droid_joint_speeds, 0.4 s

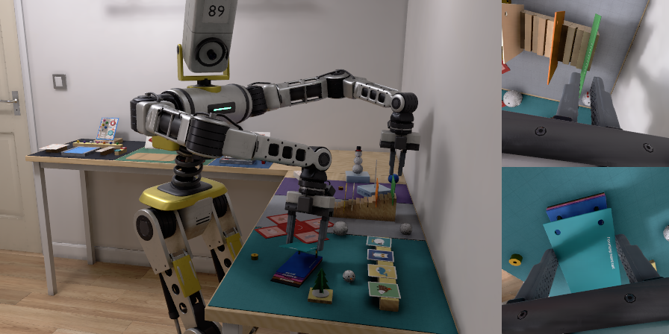R joints 87 17 -104 85 -100 88 -32, 473 -97 56, 5 -27 -96, 98 20 0, 69. L joints 107 49 -115 75 106 -83 -41, 514 341 158, -4 -2 -100, 89 45 -4, 14. Torso joints 398. Base. Camera 1053 -1014 512, -62 75 -24, 77 63 0

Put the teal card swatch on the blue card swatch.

[-0.03, -0.01, -0.01, -0.02, -0.02, -0.02, 0.00, 0.45, -0.06, 0.01, 0.00, 0.02, -0.03, 0.06, 0.01, 0.87, 0.000, 0.000, 0.000, 0.000]
